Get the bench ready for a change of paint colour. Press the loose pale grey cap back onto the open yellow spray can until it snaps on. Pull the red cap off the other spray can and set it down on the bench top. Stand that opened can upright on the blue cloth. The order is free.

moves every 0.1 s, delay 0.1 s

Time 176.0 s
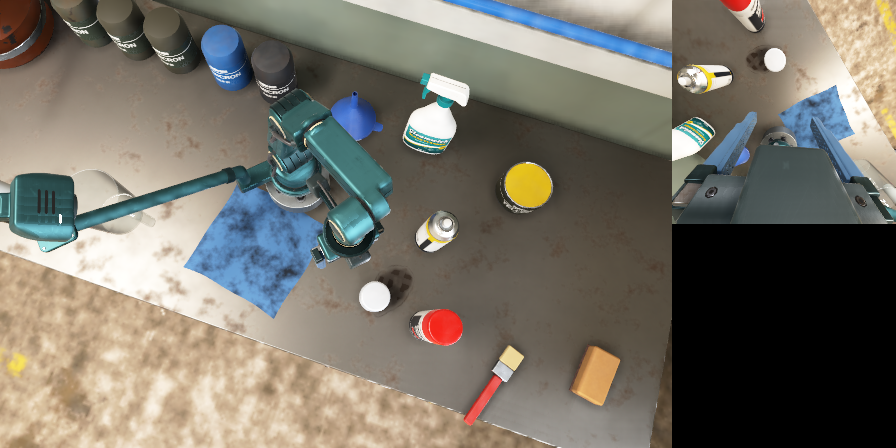C578 R502685274500600500410500455080

hold
R504506496499499499500
R509515490497498498500
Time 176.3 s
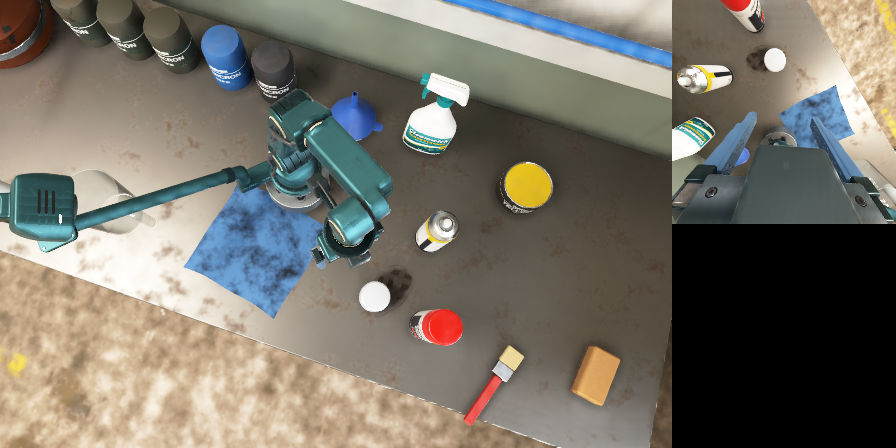C578 R502685274500600500410500455080

R516527482494496496500
R522538476491495494500
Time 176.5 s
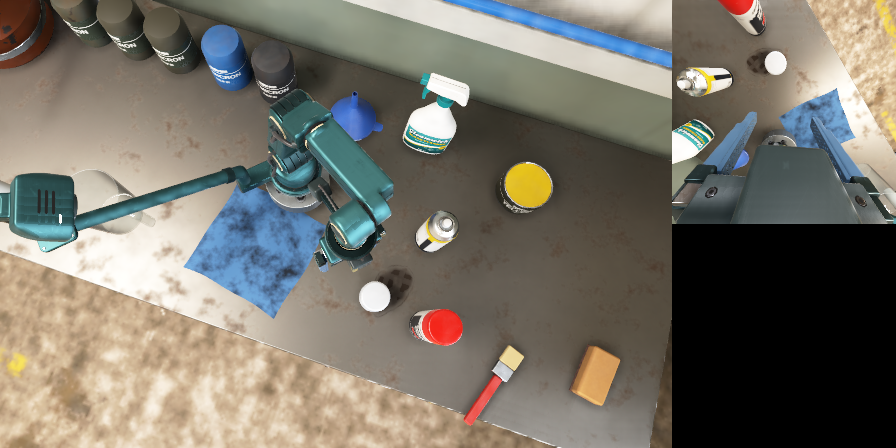C578 R504688272501600498411500454080

R525546472489494492500
R526551472487493491500
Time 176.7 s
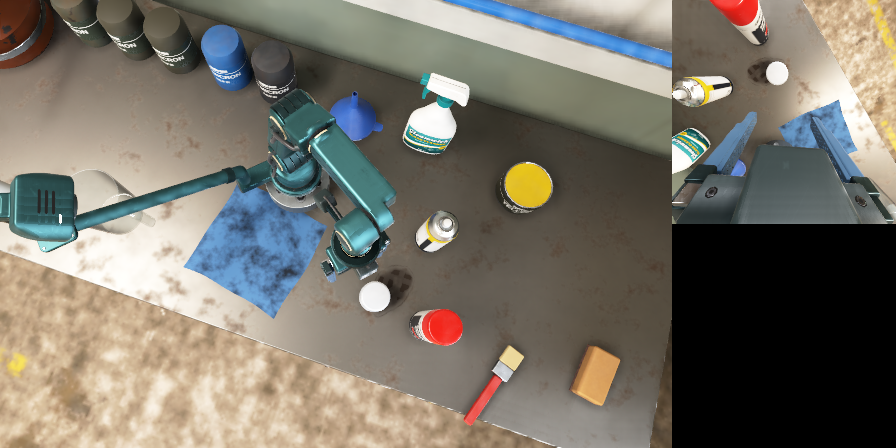C578 R508695268505600493413501452080

R525554475485493490500
R523557479484492489500
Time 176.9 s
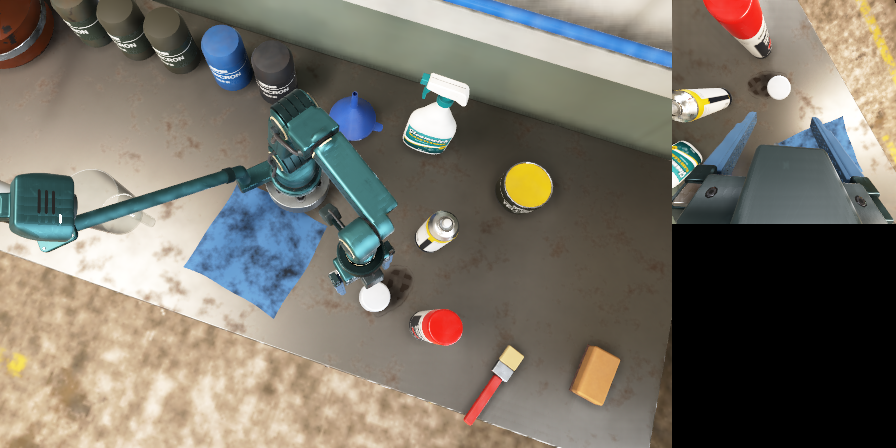C578 R512703264510599487415502448080

R519556485483491489500
R514554491483491489500
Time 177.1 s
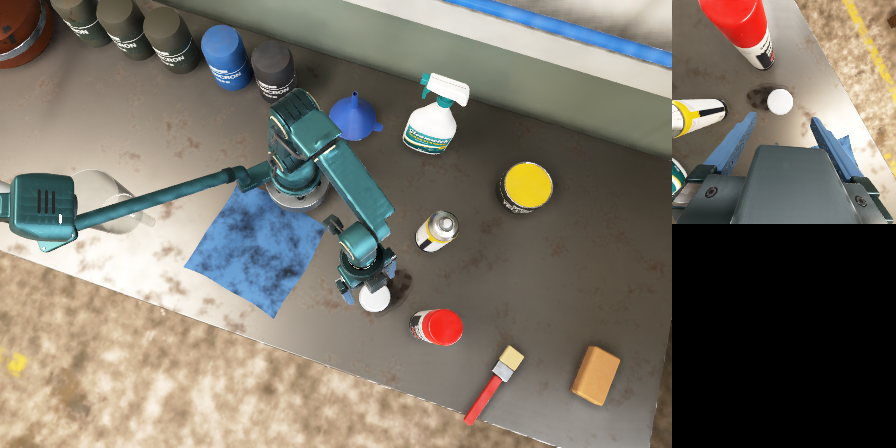C578 R516713260517596479417502444080

R509546497484492490500
R505537502486493491500
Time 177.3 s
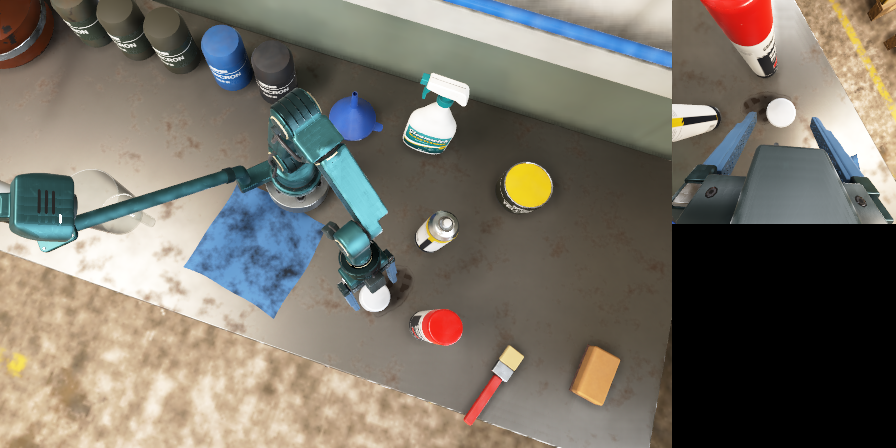C578 R518722259524593471420501440080

R502524503489495493500
hold
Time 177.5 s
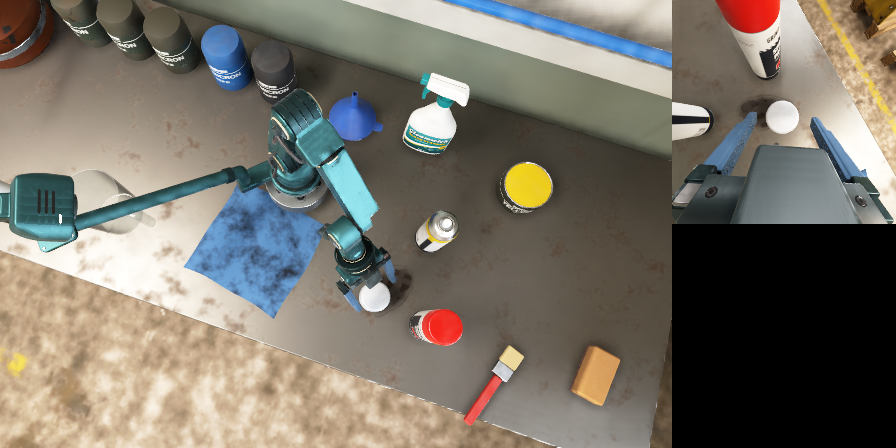C578 R519728259530589465423501437080

hold
R500501500
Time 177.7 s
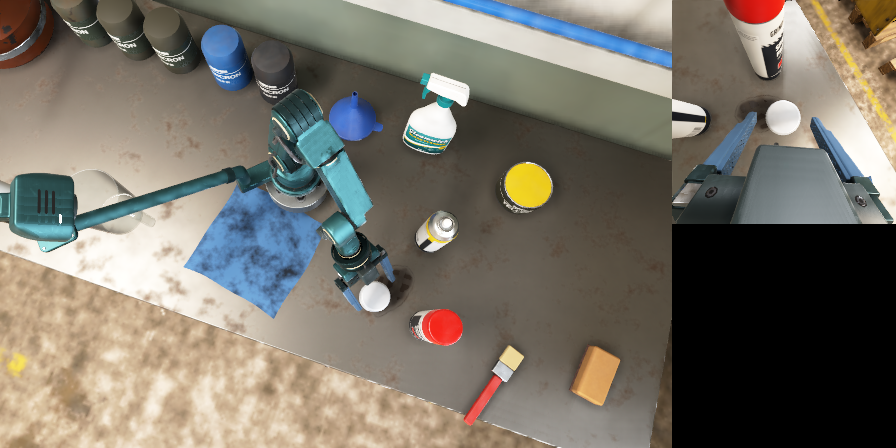C578 R519730259532587462424500436080

hold
hold
hold
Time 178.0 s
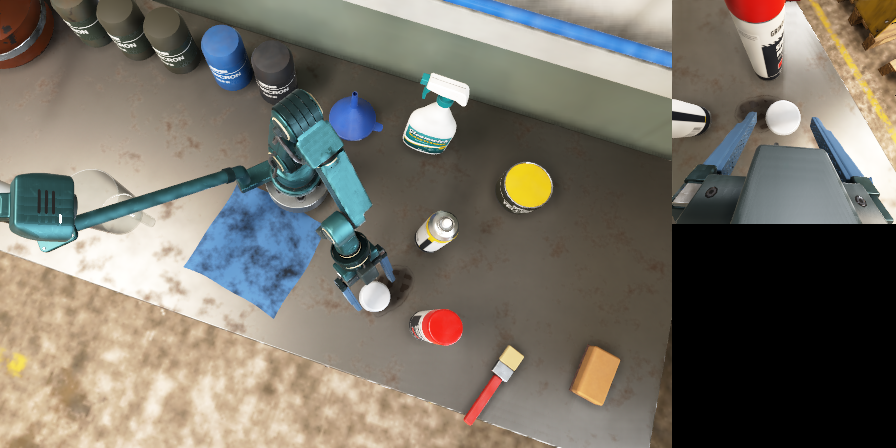C578 R519730259532586462424500435080

R502512498
R505524495
R507537492
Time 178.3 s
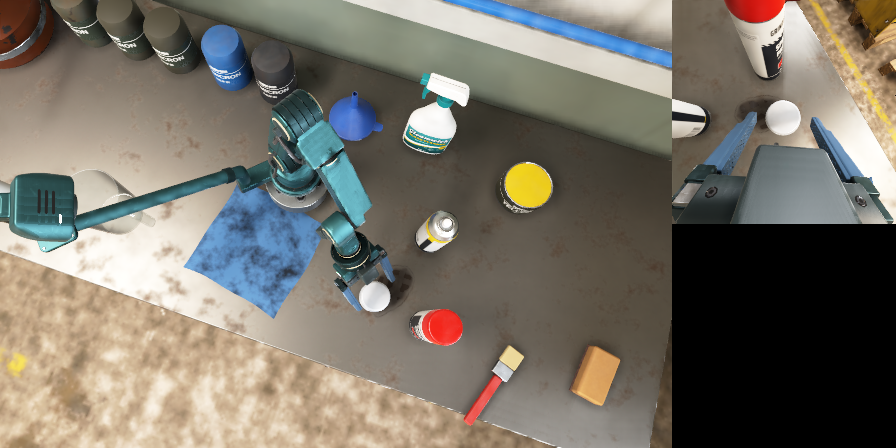C578 R519730259532586462424500435080

R508542491
R507539492
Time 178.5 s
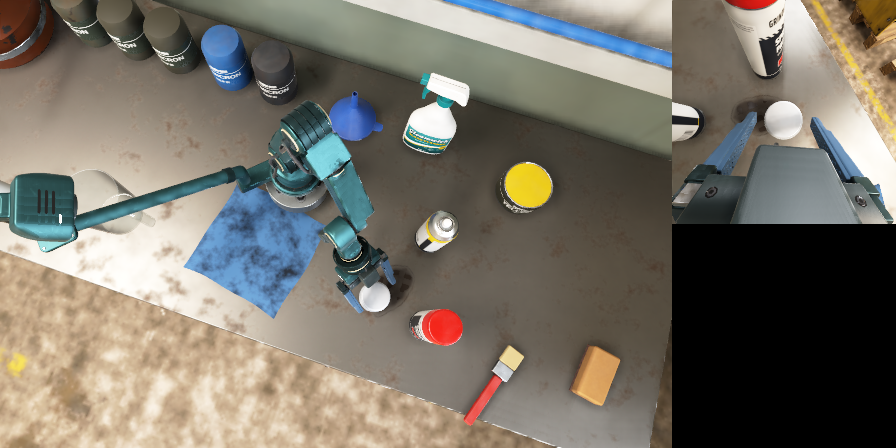C578 R520736258532587462424500435080

R506531494
R503519496500500500500
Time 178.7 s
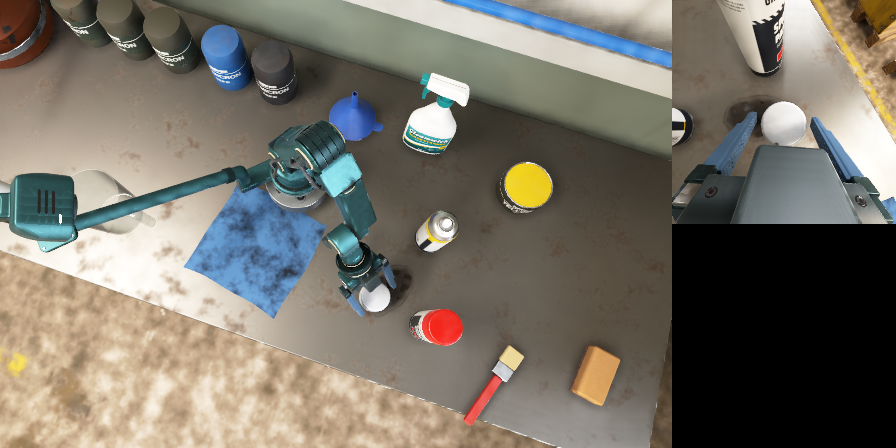C578 R521743257532587462424500436080

hold
hold
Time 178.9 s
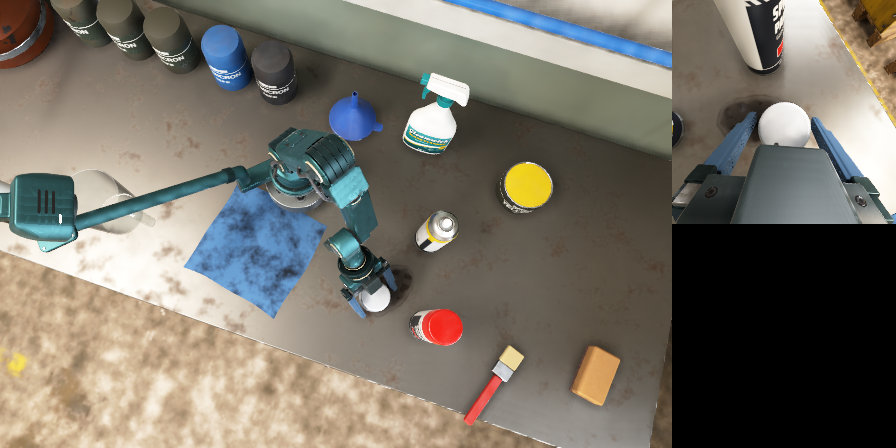C578 R522747256532587462424500436080

R500501500
hold
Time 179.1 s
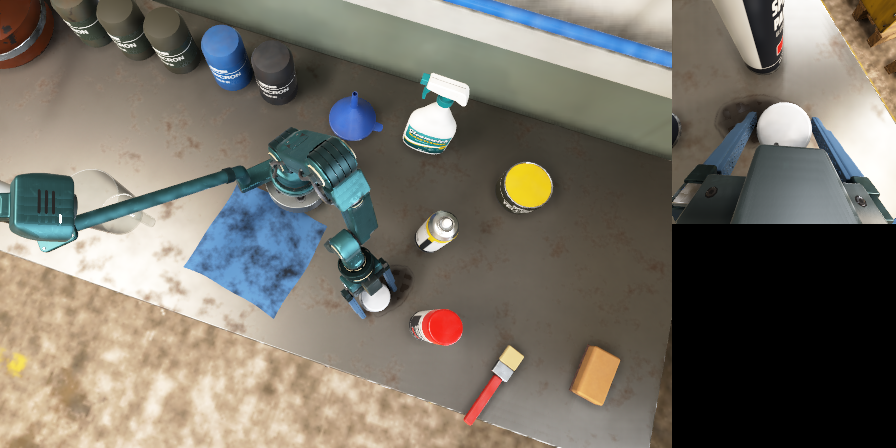C578 R522748256532587462424500436080

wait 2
R500500500501500500478
hold
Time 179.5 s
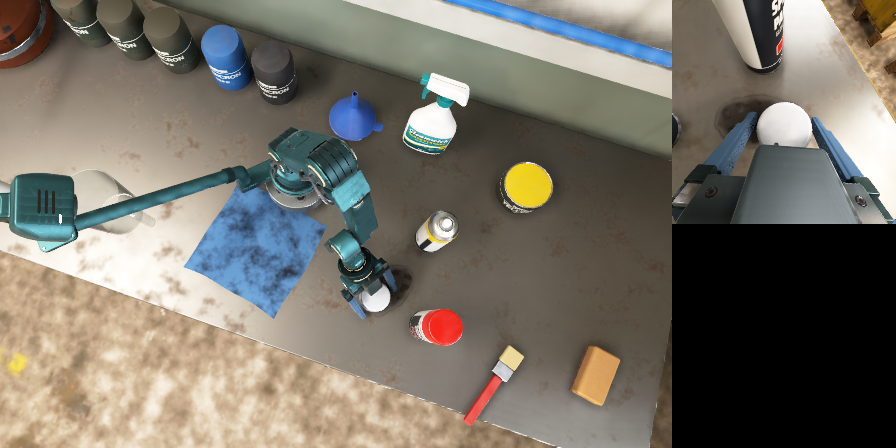C578 R522748256532587462424500436080

hold
hold
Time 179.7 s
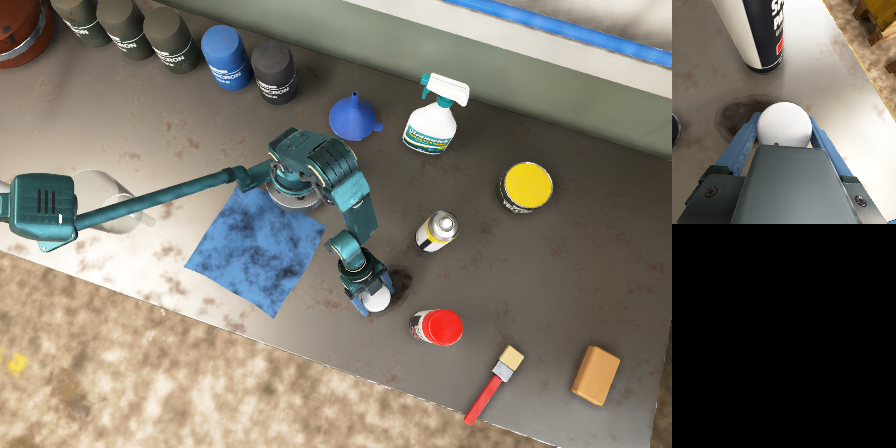C578 R522748256532587462424500436064

R500500500500500500494
hold
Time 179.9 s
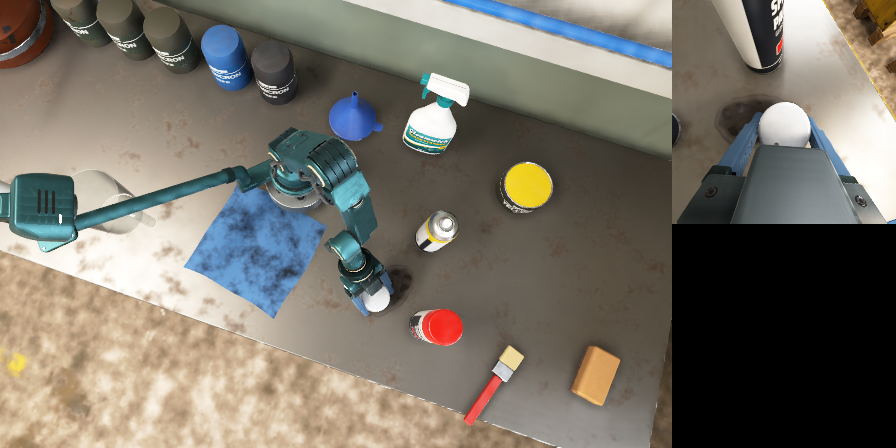C578 R522748256532587463424501436061

R500492500
R500478500
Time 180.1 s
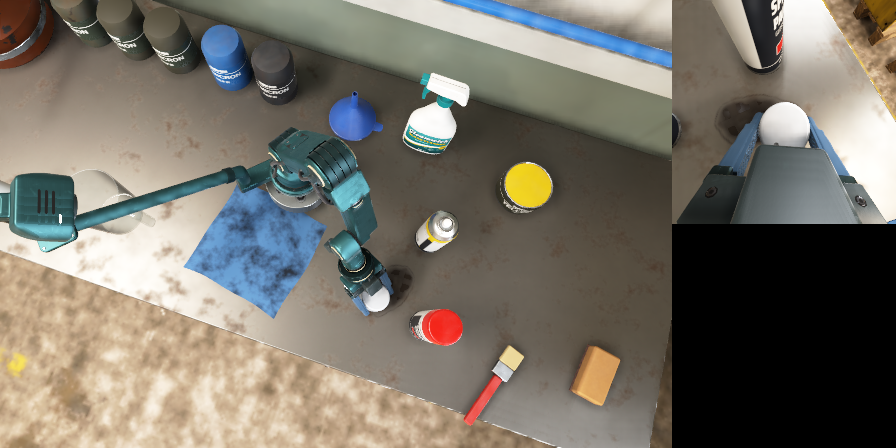C578 R522748256532587463424501436060

R501460500499500500507
R502445500
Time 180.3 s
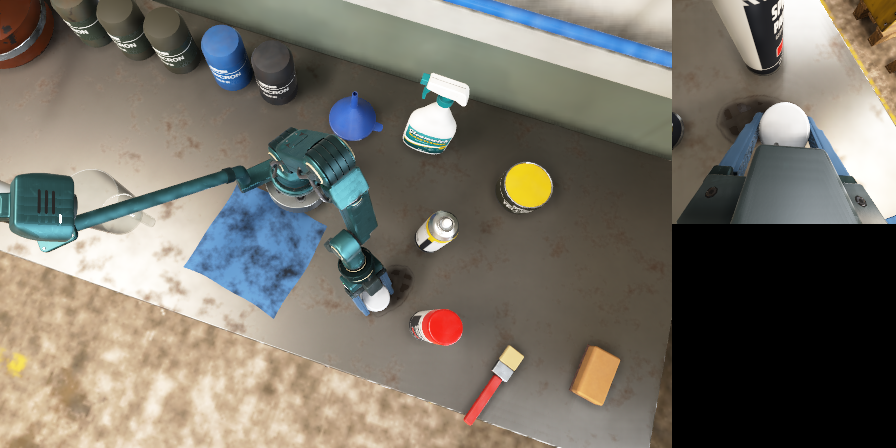C578 R522746256532587463424501436060

R505436502500498500500
R512431506500495500500
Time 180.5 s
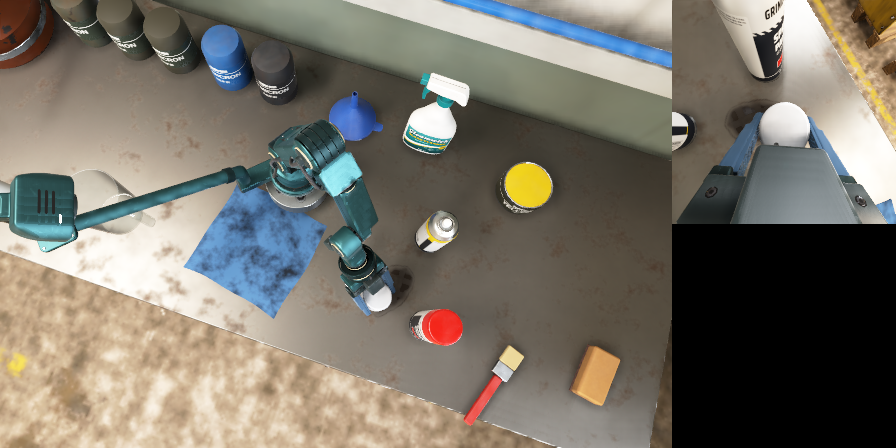C578 R522737256532587462424500436060

R520431510500492500500
R527433514500490500500
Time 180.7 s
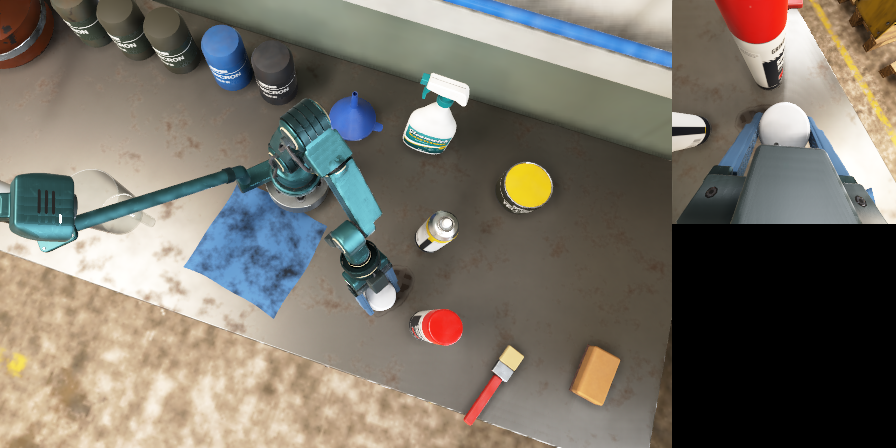C578 R524726256533587462425500434060

R531435517500489500500
R534437521501487500500
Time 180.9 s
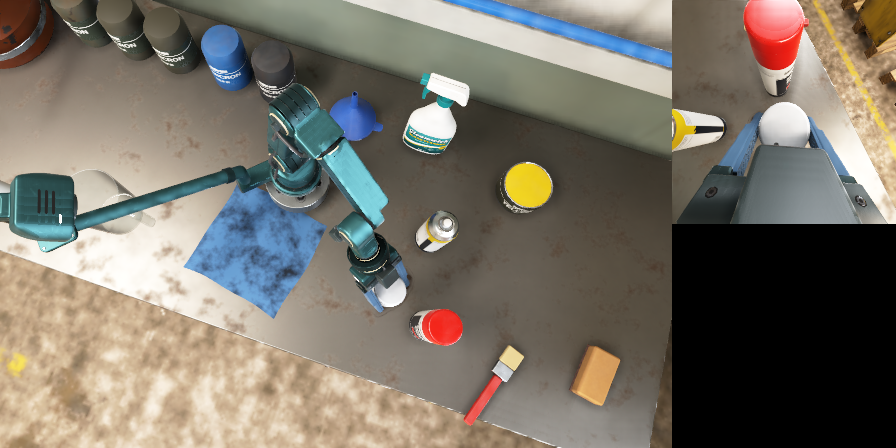C578 R527715258534587464428500431060

R536440526501485500500
R539445532500483499500
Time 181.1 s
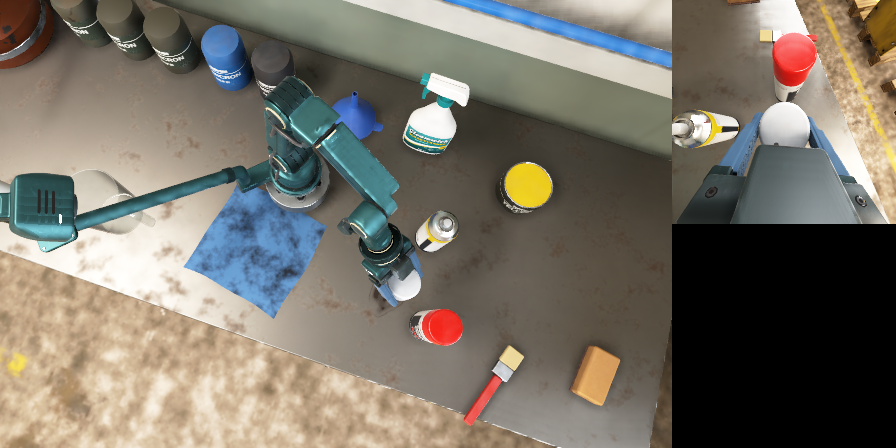C578 R533705261536587466433499426060

R541457540500481499500
R543474549500478499500
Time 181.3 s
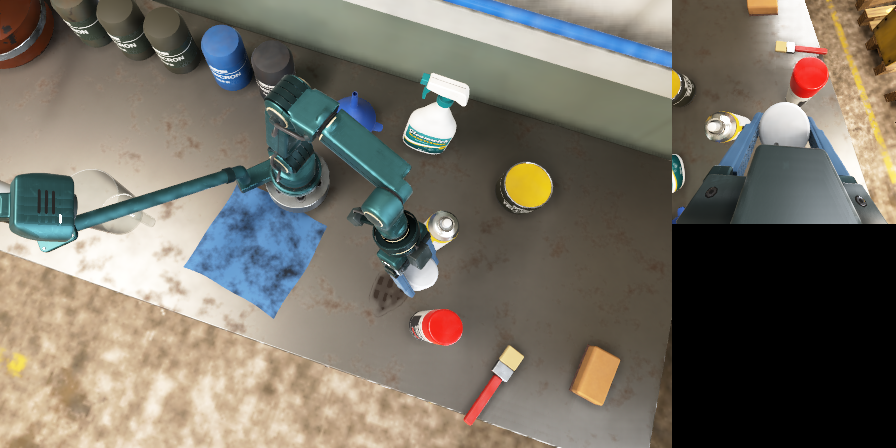C578 R539695266539587470439500420060

R540496554501477500500
R534516555501478500500
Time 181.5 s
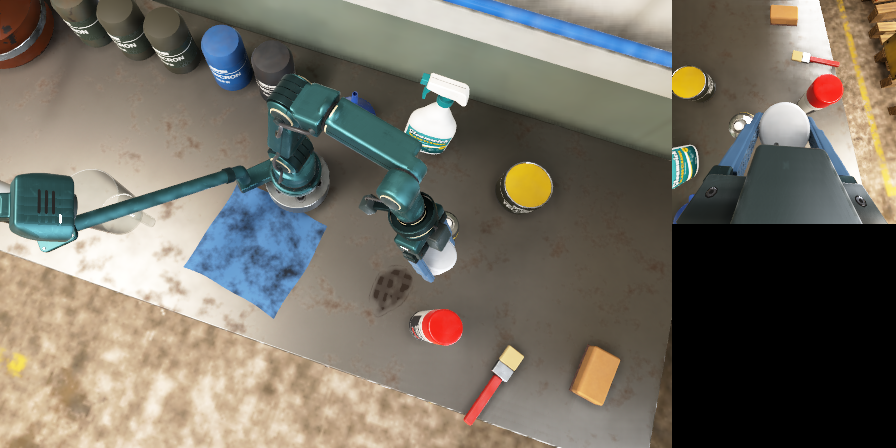C578 R545689273542587474449499414060

R525529547501482500500
R516533533501488499500
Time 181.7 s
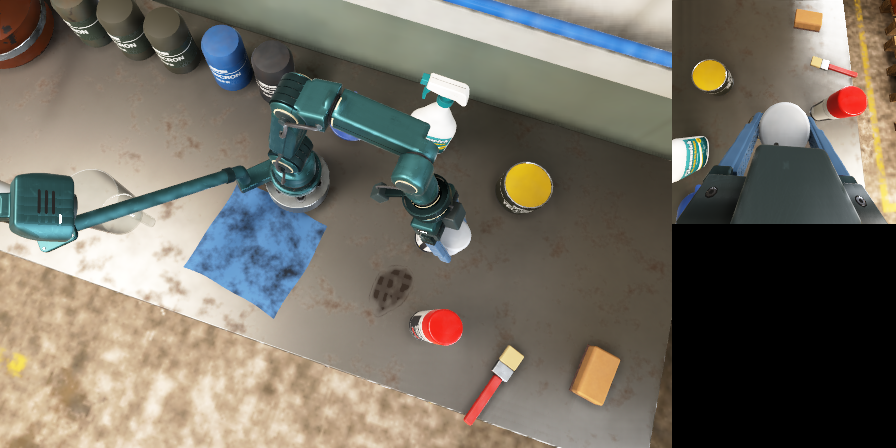C578 R551690282545587480460499408060

R508528519501493499500
R504518509
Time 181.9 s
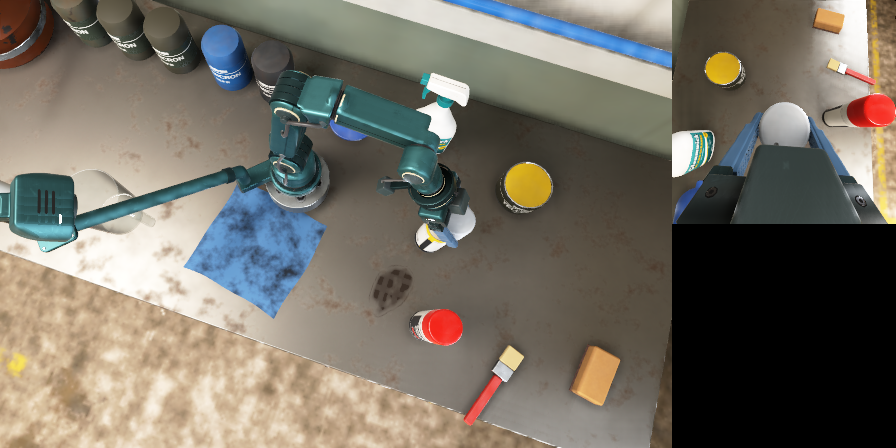C578 R555696289547587484468500405060

R501508503500498500500
hold
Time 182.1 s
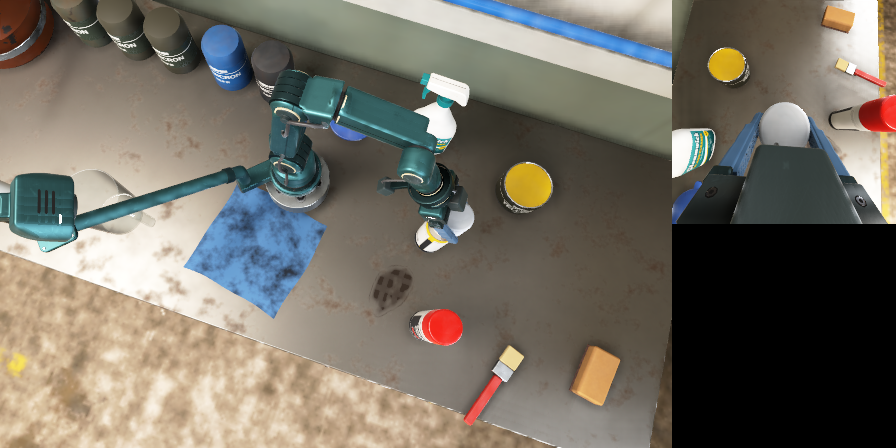C578 R555699290548587485470500405060

R500501500
hold
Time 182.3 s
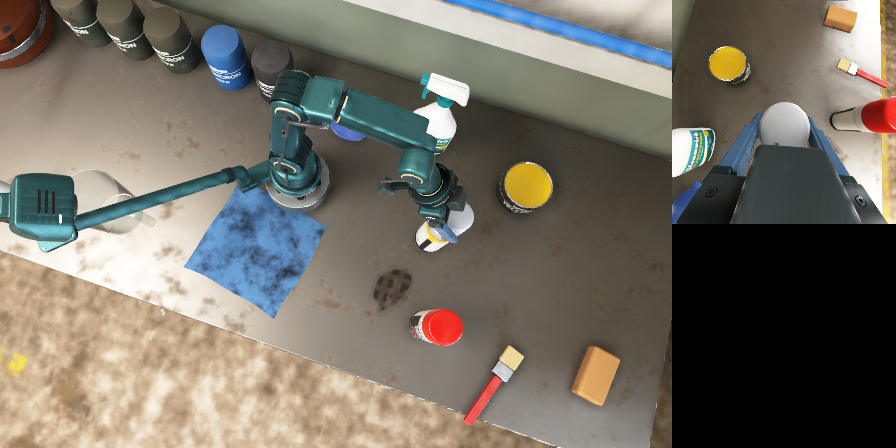C578 R555700291548587486471500404060

hold
hold
R501512500
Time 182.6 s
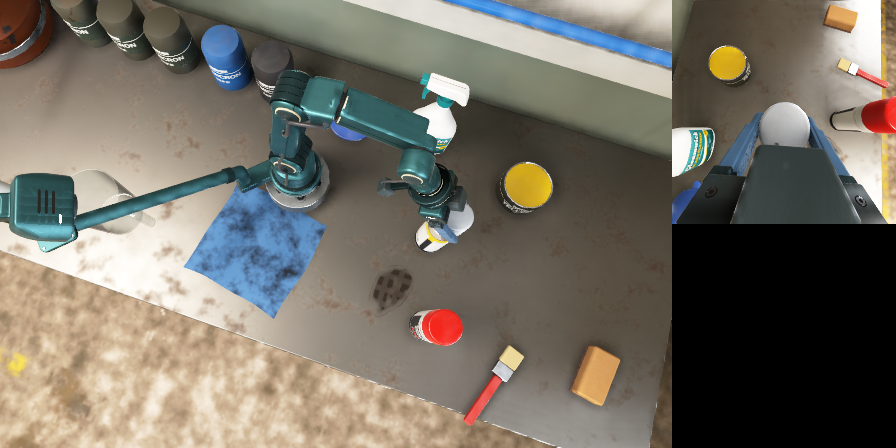C578 R555700291548587486471500404060

R501523501
R501530501
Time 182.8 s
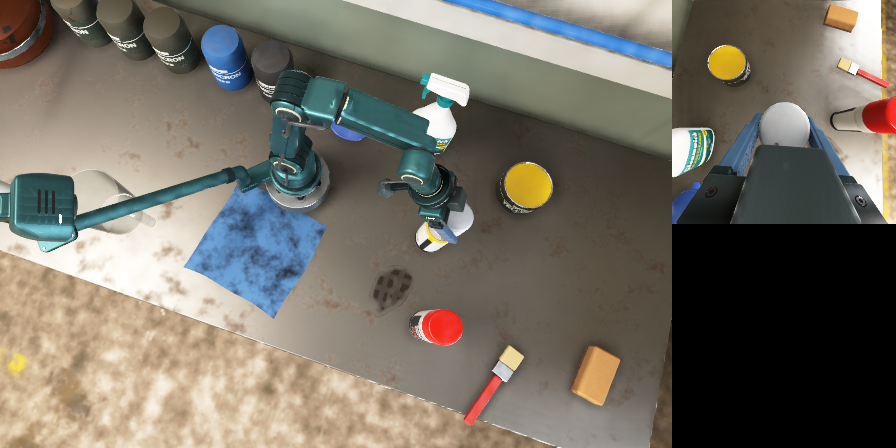C578 R556702291548587486471500404060

R500528501
R500522500500500500504
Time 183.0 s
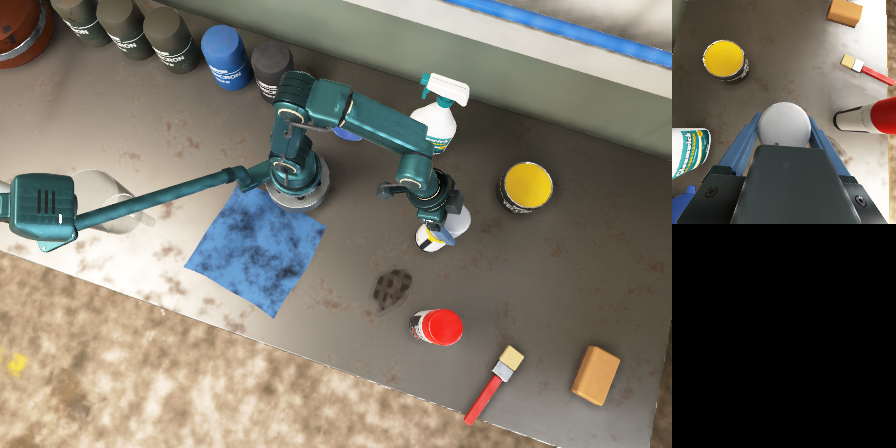C578 R556707291548587486471500404062

R500516500
R500511500
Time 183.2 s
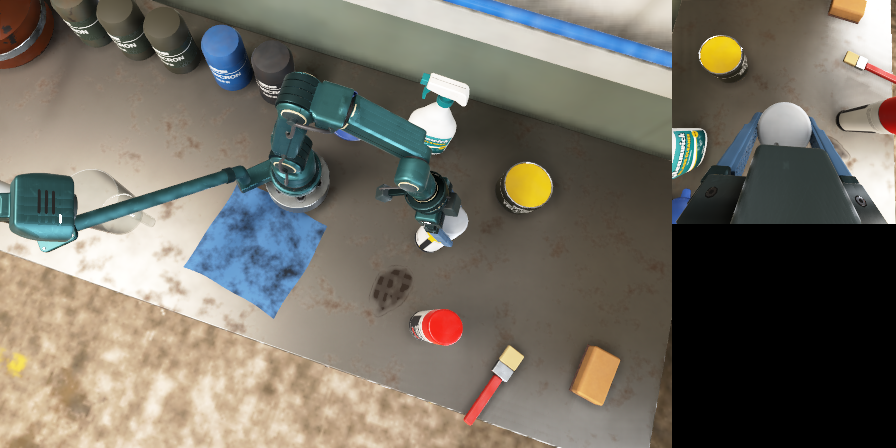C578 R556711291548587486471500404063

R500508500
R500509500500500500490
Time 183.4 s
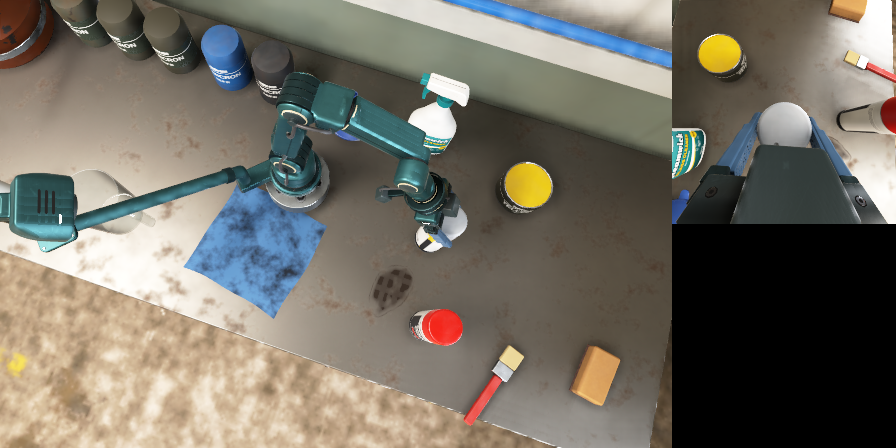C578 R556711291548587486471500404064

R501507500
R500504500
R500501500
hold
R501500500
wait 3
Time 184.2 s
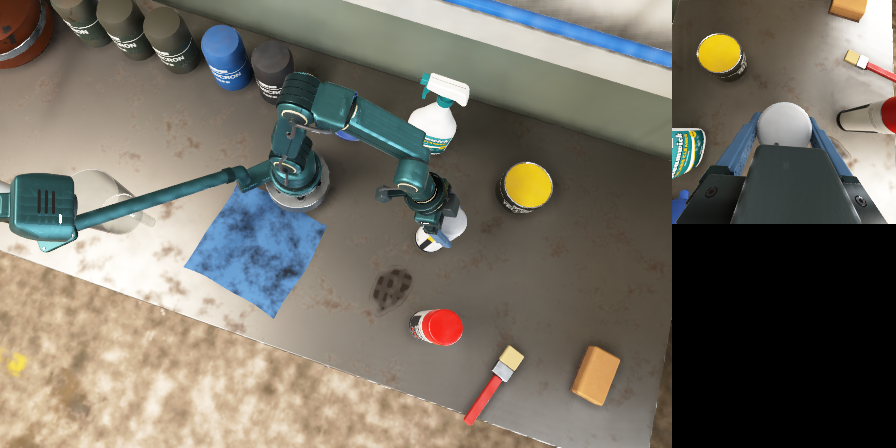C578 R556711291548587486471500404064

R500500500500500500516
hold
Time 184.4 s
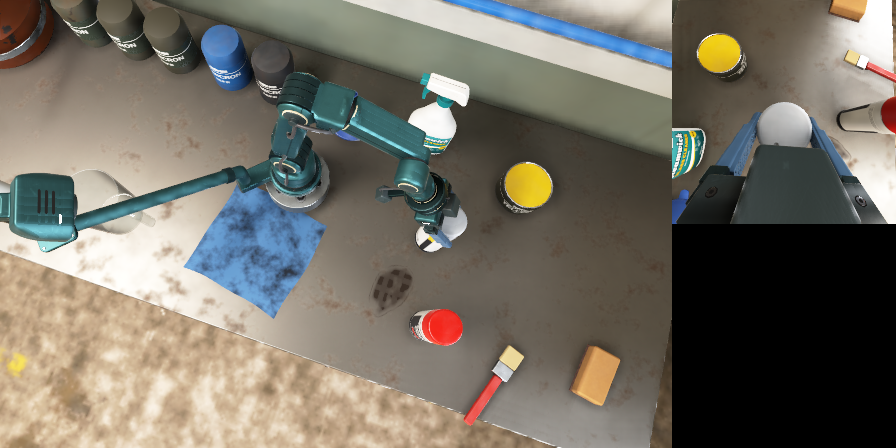C578 R556711291547587486471500404064

hold
hold
